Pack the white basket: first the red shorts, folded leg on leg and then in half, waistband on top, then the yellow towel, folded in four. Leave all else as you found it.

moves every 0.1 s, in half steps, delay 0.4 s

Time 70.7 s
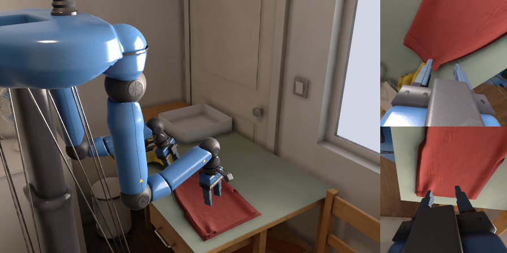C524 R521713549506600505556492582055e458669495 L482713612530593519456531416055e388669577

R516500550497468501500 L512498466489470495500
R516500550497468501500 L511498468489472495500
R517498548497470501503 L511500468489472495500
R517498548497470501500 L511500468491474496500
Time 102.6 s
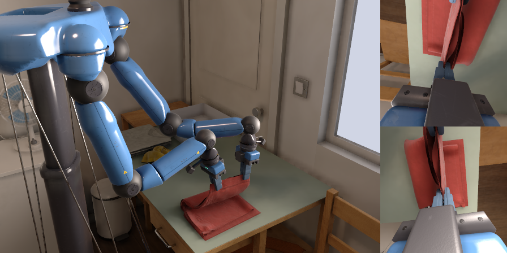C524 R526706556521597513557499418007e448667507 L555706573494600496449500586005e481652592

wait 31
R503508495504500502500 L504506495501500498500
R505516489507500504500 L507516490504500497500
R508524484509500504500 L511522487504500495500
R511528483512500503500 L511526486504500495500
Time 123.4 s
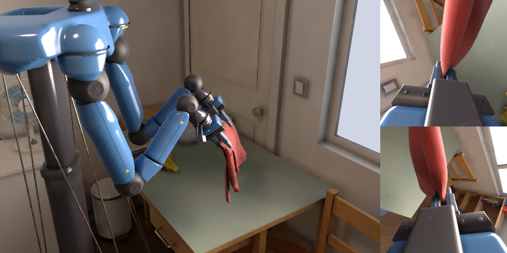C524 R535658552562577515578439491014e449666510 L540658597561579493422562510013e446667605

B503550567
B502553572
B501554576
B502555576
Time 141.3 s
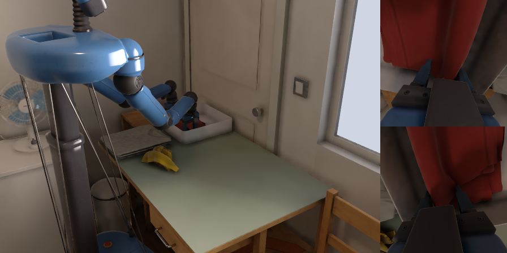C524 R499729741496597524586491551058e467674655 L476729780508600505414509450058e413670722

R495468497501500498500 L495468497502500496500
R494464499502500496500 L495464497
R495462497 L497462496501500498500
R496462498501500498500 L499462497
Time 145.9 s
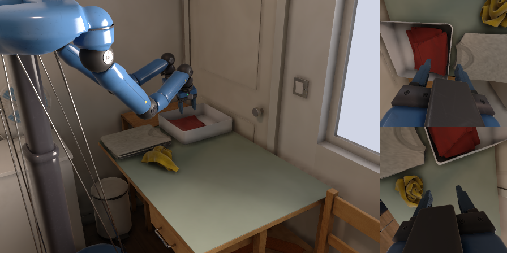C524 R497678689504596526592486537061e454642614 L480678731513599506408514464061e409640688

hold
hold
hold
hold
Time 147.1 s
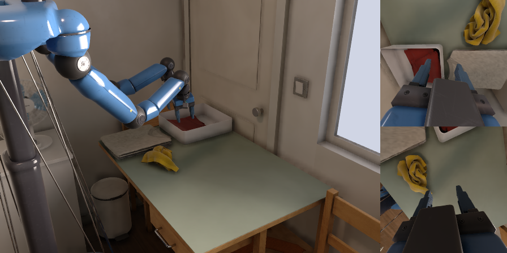C524 R494678666506596526594486530061e444642590 L481678709514599504405514471061e406640667

R491514487498484499500 L481514480499496502500
R493516488496480498500 L479516479499494502500
R493520488495478497500 L477520478499494502500
R491524487495478497497 L475524479499494502497
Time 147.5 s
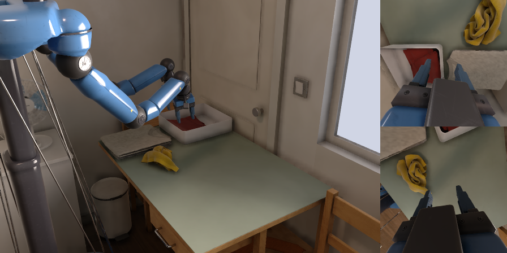C524 R495680666506597525593486533061e444642590 L480680709513599504406514470061e406640667

R492526485496476498500 L473526478499492502497
R492524485496474498496 L471526473498492504500
R490526484495474497500 L470526470498492504500
R489528481495472497500 L468526469498492504500
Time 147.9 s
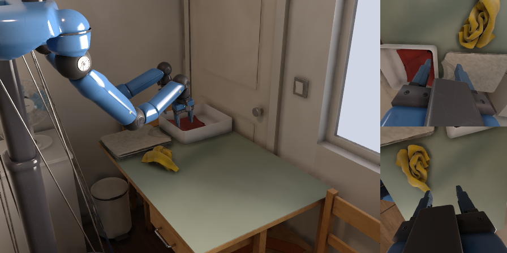C524 R493684663503597523587486547061e443643589 L475684704512599504407513466061e402644664

R489530481495470497500 L468528471498490504500
R489530481493470496497 L468530471499490502500
R489530481493470496500 L467532468497490501500
R490530480495468497500 L465532467496490503497
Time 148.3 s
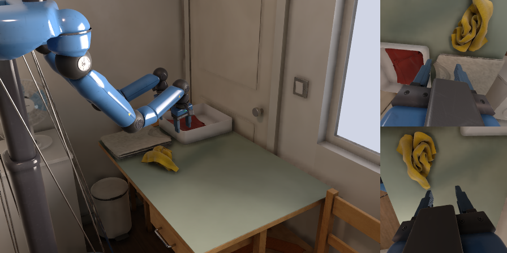C524 R491690660501598520576487564057e442645587 L469690698509599504409510460058e396650659

R490530480495468497500 L465532467498492504500
R490532480493468496497 L465532467498492504500
R487532480493470496500 L467530468498490504500
R489530481495470497500 L467530468498490504500
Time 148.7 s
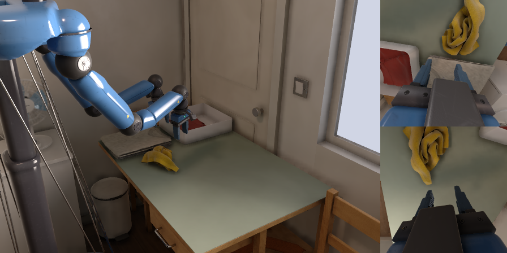C524 R488696656499599515558489580054e440647585 L462697691508600503412508453058e389655654

R491528482495470497500 L467530468498490504500
R491528482495472497497 L468530469498492504497
R491528482495472497500 L469528472499492502500
R493526483495474497500 L471526473499492502500
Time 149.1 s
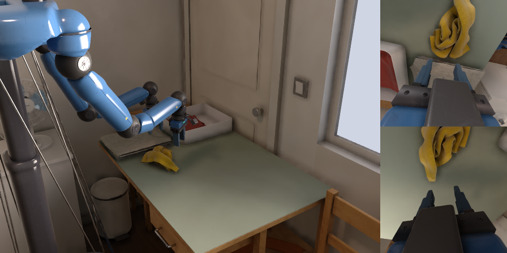C524 R486704651498600510537492592051e439649583 L454703684505600502416505446055e381659650

R492524485495476497500 L473524473496492503500
R494522486496476498500 L476522477496494503500
R495520487496478498500 L477520480499494502500
R495518487496482498497 L480518481499494502497
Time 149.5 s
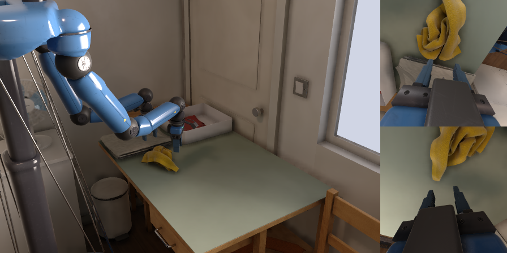C524 R484710648498600505516495599048e437650581 L447710678503600502419503441052e374661645

R495516488496484498500 L482516482499494502500
R495514491496486498500 L486514484499496502500
R497508496498492499500 L489508490
R498502499
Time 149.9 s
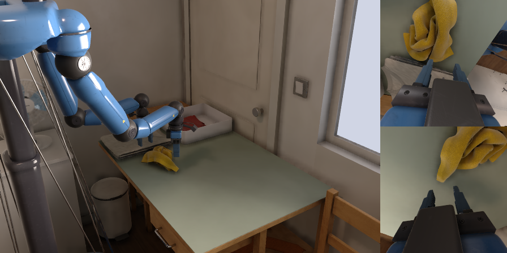C524 R483715645499600502498498600048e436652580 L442715673501600500423501437052e368663642

hold
hold
hold
hold
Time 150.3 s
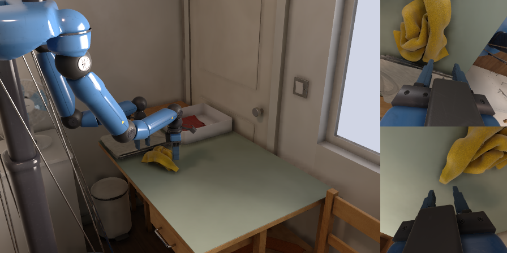C524 R482717643500600500490500599045e435652579 L439717670500600500424500435049e365663641

hold
hold
R501498498
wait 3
R498512499500498500500 L500510500
R498524499500494500500 L499524497500502500497
R498530499500492500500 L499532497500504500500
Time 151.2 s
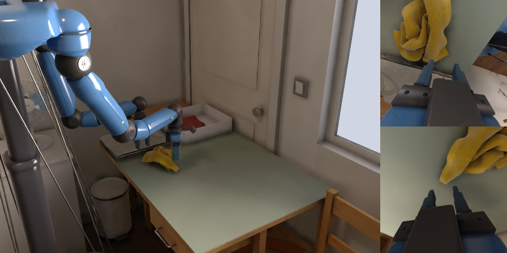C524 R482717643500600500490500600045e435652579 L439717670500600500424500435049e365663641

R497534501500492500500 L501536498
R496540500500492500500 L499540497500504500500
R496542498501492498500 L499542497500504500497
R496540498501492498500 L499540497501504498500
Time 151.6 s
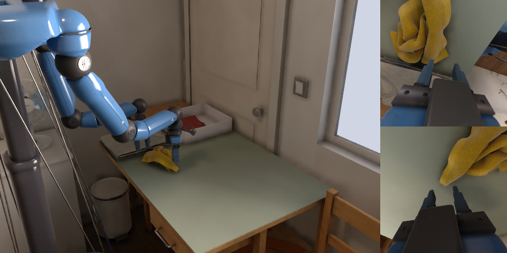C524 R482721643500600500487500599045e435652579 L439721670500600500423500436049e365663640

R496538498500492500497 L499538497501504498500
R498532499500492500500 L499532497500504500500
R498526499500494500500 L499526497
R500514500 L499516497500502500500
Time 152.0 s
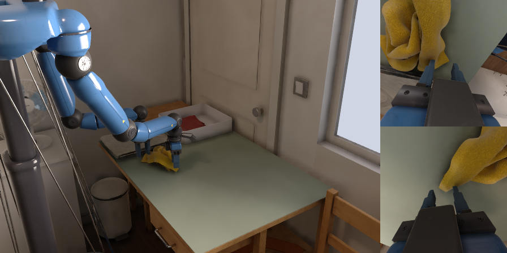C524 R481730643500600500481500598045e435652580 L439730670500600500422500438043e365663640

R500504500 L498508499
hold
hold
hold
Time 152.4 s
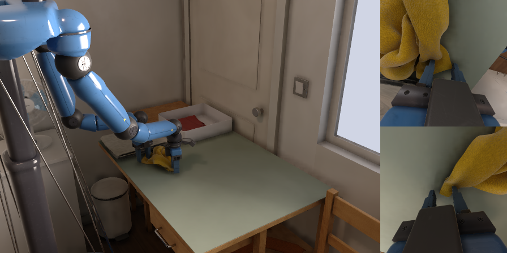C524 R481736642500600500476500597042e436650582 L439736669501600500420501440043e365663641

hold
hold
hold
R500502500 L498506499
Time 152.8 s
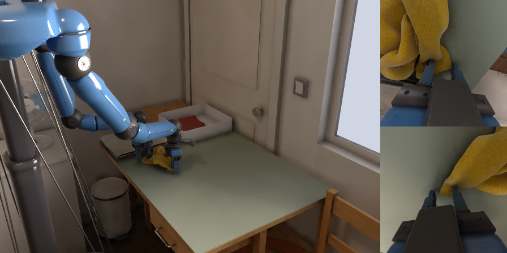C524 R481736642500600500476500597042e436650582 L439736669501600501420501440043e365663640

R500504500 L498504499
hold
R500504500 L498504499
hold
R500504500500500500495 L498504499499500502493
hold
L500504500
R500504500
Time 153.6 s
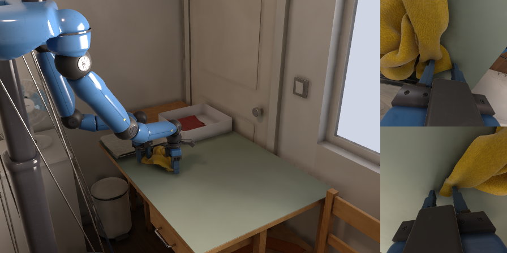C524 R481737642500600500476500597042e436650582 L439736669501600500420501440043e365663640

hold
hold
R501504498500500500494 L498504499499500502494
hold
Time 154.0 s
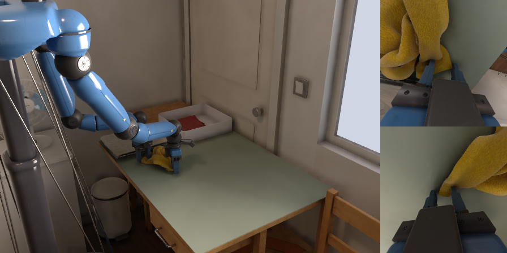C524 R481737643500600500477500597037e436650582 L439735669501600501420501440040e365663640

R501504498
R501506498 L500502500
R501506498498500499492 L500504500499500502494
R500504500
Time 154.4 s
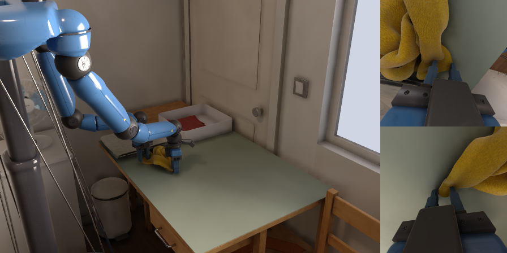C524 R481737643500600501477499597031e436650582 L439736669501600500420501440031e365663640

L499502502
L499502502499500502497
L500504500500500500490
hold
L498502499499498502509
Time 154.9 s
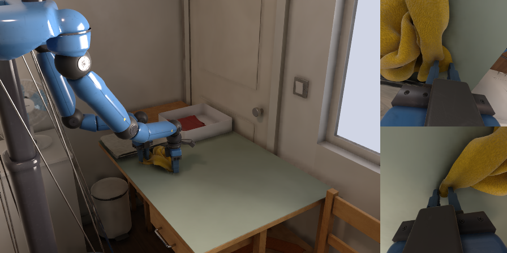C524 R481737643500600501477499597024e437650582 L439736669500600500420500440025e366663641

hold
hold
hold
hold
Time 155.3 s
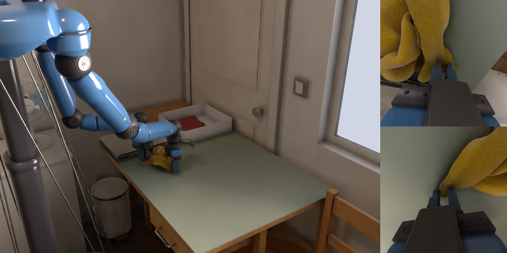C524 R481737643500600500477500597024e437650582 L440736669501600500420501441015e366663641

hold
R499506497498500499494 L501504503500500500495
hold
R499504497 L502502501500500500494
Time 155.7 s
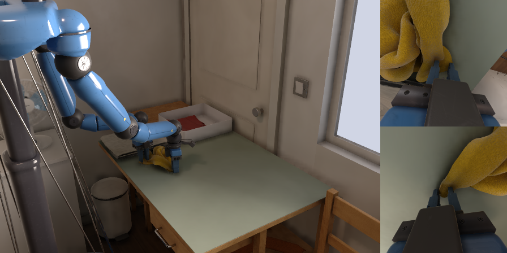C524 R481737643500600500477500597024e437650582 L439736669500600500420500440024e366663641

hold
R499506497 L500504500
L498504499
R499506497500500500493 L498504499499500502494
hold
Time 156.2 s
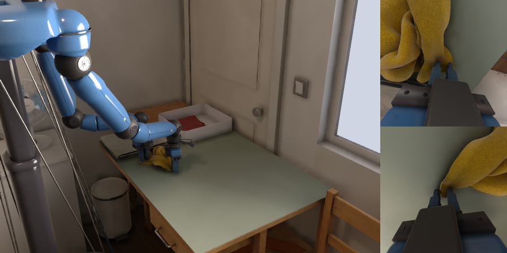C524 R481737643500600500477500597018e437650582 L440737669500600500420501440017e366663641

R499504497 L500502500
hold
R499506497497498501496 L500504500500500500497
L500504500500500500497
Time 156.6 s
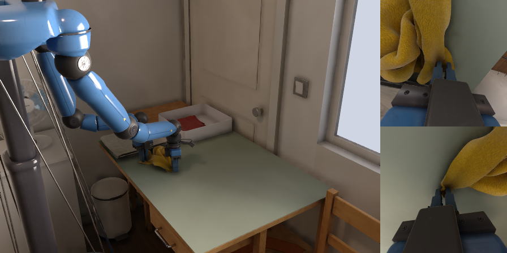C524 R481737643500600501477499597012e436650582 L440737669500600500420500440011e366663641

hold
R501504498 L500504500
L500504500498500499495
R498504499
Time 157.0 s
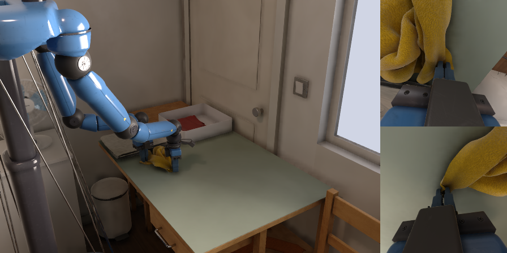C524 R480737643500600500476500597009e437650583 L440737669500600500420500440006e367663641

L501504503
hold
hold
R500504500500500500500
hold
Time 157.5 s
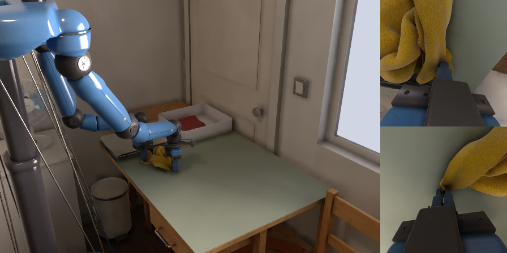C524 R480737643500600500476500597009e437650583 L440737669501600500420501440000e366663641

hold
R500506500
hold
R500504500
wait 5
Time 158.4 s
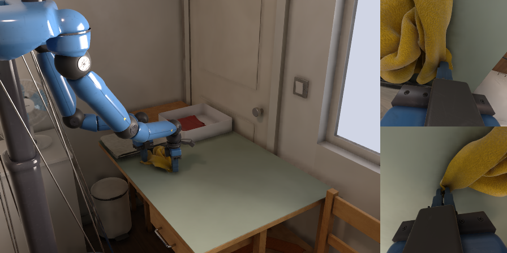C524 R480737643500600500476500597008e437650583 L440737670501600500420500440000e367663641

hold
hold
hold
hold
hold
hold
R500506500
hold
R500504500
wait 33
L500498500503502499500
L498488499504504497500
L496482498504506497500
L495480497504508495524
L493484496505506494500
L493488496506504492538
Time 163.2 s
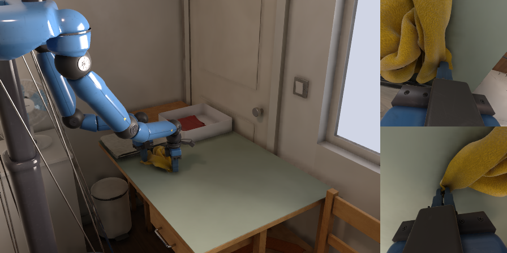C524 R480737643500600500476500597008e437650583 L440737669501600501419501441000e366663641

L494496495507502490500
L490504493505502489539
L490508493505500489500
L493508496504500491500
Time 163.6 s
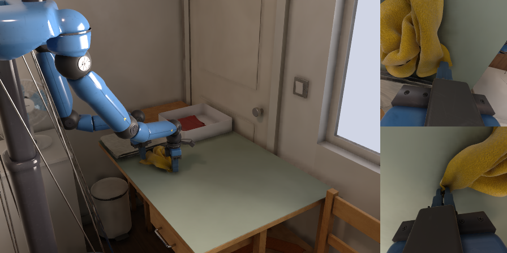C524 R480737643500600500476500597008e437650583 L438733669505600504417507445000e362664639

L495510497
L498510499501500498500
L500510500
L500510500
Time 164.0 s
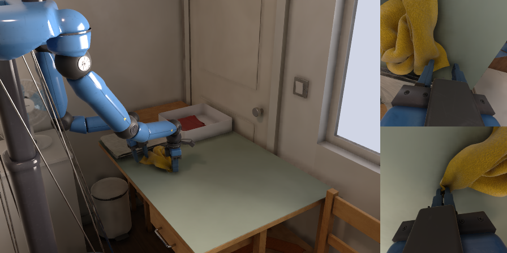C524 R480737643500600500476500597008e437650583 L436734667513599508417516446046e355664636

L500510500
L500508500
hold
hold
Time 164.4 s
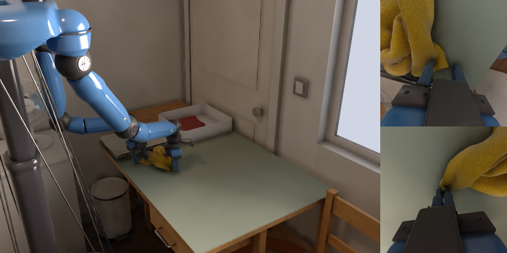C524 R480737643500600500476500597008e437650583 L436736667515599509417517447046e353664636

hold
hold
L500502500
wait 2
L500504500
hold
L502506501500500500494
hold
L504506502500500500488
L509504504
L506504505501500498494
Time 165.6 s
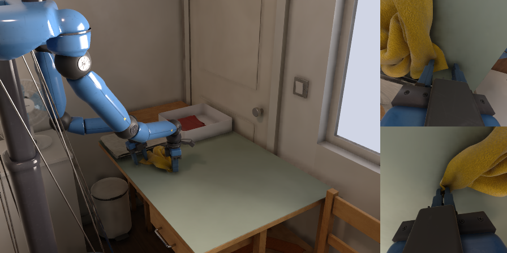C524 R480737643500600500476500597008e437650583 L436737667515599509417517447046e353664636

L508504506
L505504503501500498492
L506504505
L505504504500500500494
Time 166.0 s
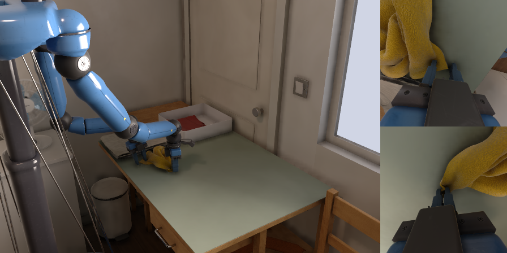C524 R480737643500600500476500597008e437650583 L436737667514599509417516447035e354664636

L506504505
L507504504500500500494
L507506504501500498500
L504504502501500498497
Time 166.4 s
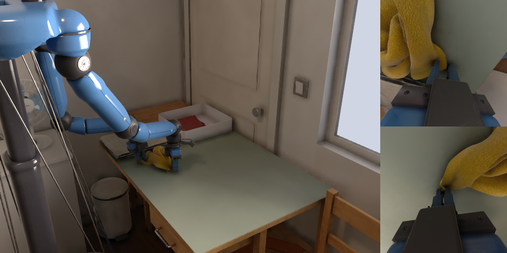C524 R480737643500600500476500597008e437650583 L437737667514599509417517447023e354664636

L505506503
L505506504500500500495
L505506504
hold
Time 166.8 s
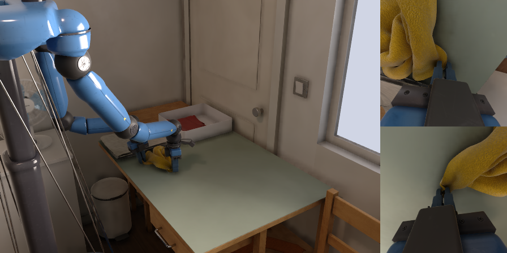C524 R480737643500600500476500597008e437650583 L438738668514599509417517447011e356664637

hold
hold
hold
hold
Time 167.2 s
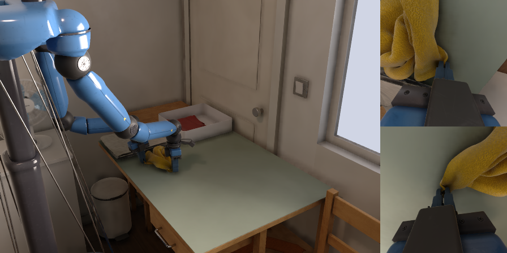C524 R480737643500600500476500597008e437650583 L438738668515598509417517447003e356664637

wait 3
R500498500500502500500 L501500503
R500492500500504500500 L503492504
R500488500500504500500 L502486501
R500482500501506498500 L500482500
R500478500501506498500 L500478500
R499478497501506498500 L503476499
R499478497501508498500 L503476499501500498500
R501476498501508498500 L504474500
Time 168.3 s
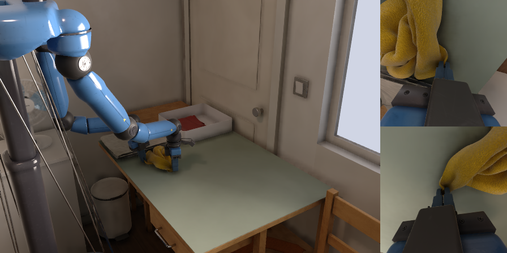C524 R480735643500600500478500598008e436651582 L439736669514599509417517447003e356664637

R502472501501510498500 L504472500
R501472498501512498500 L506470501501500498500
R501470498502512496500 L504468500
R501468498504512495500 L505468498501500498500
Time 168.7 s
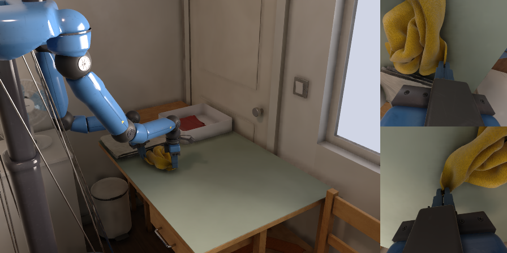C524 R480731643502600501483499599007e434652579 L439731669515598510417518447003e355664637

R499466497504514497495 L507466499502500496500
R500466496504514497500 L509464500
R503464495504516495500 L509462500502500496500
R504462493505518494500 L511460501503502495500
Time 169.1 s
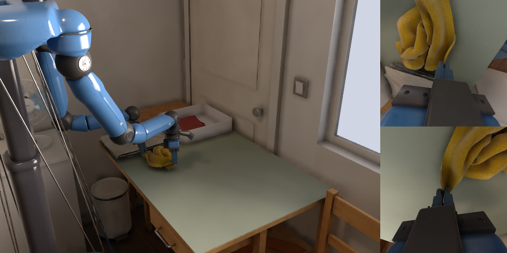C524 R481724643504600502492498600007e432654577 L440725669516598510418519447003e355664636

R504458491509522491500 L513458500504502493500
R506456487510524489500 L516456499506502492500
R508456484510524489500 L516454499507502490500
R509454482512526490500 L518454500508502488500
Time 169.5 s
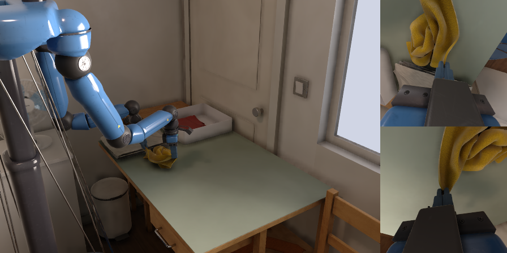C524 R481716642507600505503495600005e430656574 L442717669519598511418522447003e356664636

R509454482514526489500 L521454499508502488500
R510454480515526487500 L522452500509502486500
R511452481515526487500 L522452500509502486500
R511452483517526488500 L521454499509502486500
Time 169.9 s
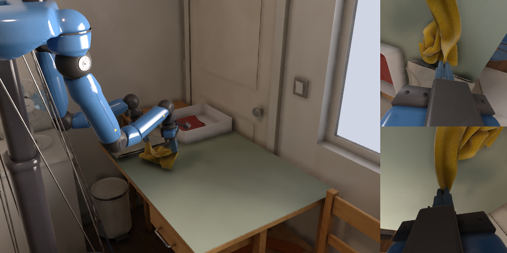C524 R482707639516598510519487597005e426658569 L445707669525596515419529449003e356664636

R509454482516524490500 L521454499508500488500
R508454484515522492500 L518454500508500488500
R509456486515520492500 L518456500507500490500
R508458488515518492500 L518456500505500489500
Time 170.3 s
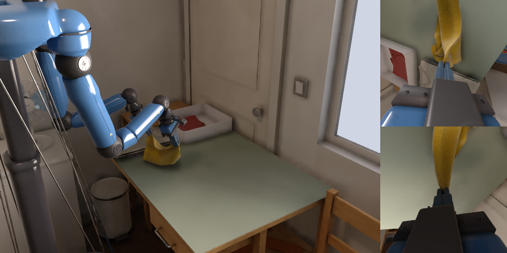C524 R484696635527595516536474590005e423661563 L450696668534592520421539453003e356664636

R506460487515518492500 L517458497505500489500
R509458486517518493500 L517458497507500490500
R508460488516518494500 L516460499507500490500
R505462489514516494500 L516462499505500489500
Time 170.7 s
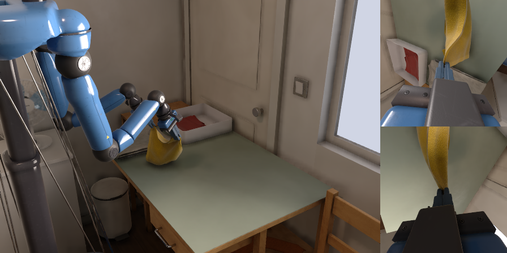C524 R486686632537590522548461579005e420662559 L454686668542587525425549455003e357664637

R505462489514514494500 L516462499505500489500
R507464490514514494500 L514464498506500492500
R507466490514514494500 L514466498506500492500
R504468491514512494500 L514468498504500491500
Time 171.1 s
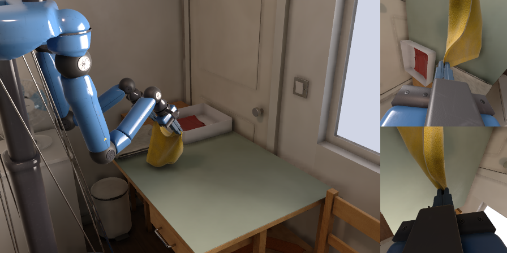C524 R488677629545585527556449566005e418663556 L458677668548583529429556458003e359664637

R504470491513510495500 L512470499504500491500
R504470491513510495500 L510470498504500493500
R505472494513510495500 L510472498504500493500
R505476494512510495500 L512474499505500494500
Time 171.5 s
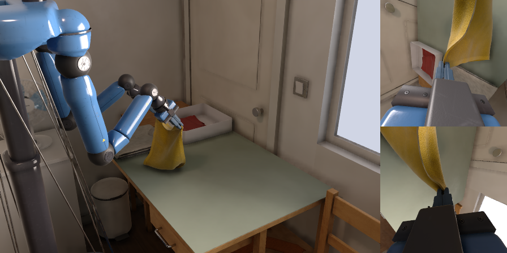C524 R489669627552580531559440554005e416663554 L461669668554578532433563460003e362664637

R503478495509508495500 L510478498505500494500
R503480495508506497500 L507480499503500495500
R502488496505504498500 L504488500
hold
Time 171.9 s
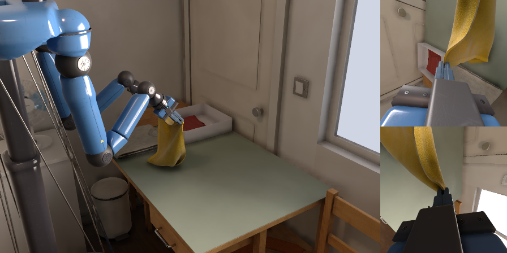C524 R490663625557574535561433543005e415664552 L464663667558574535437568462003e364664637

hold
hold
hold
hold
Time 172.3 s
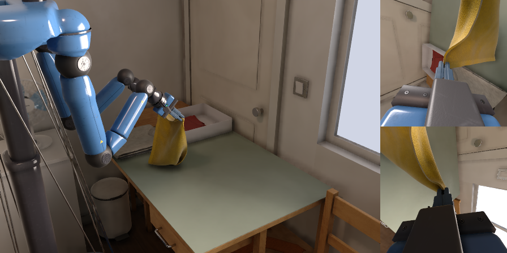C524 R491659624561571536561429536005e415664552 L466659667561571536439571464003e365663637

hold
hold
hold
hold
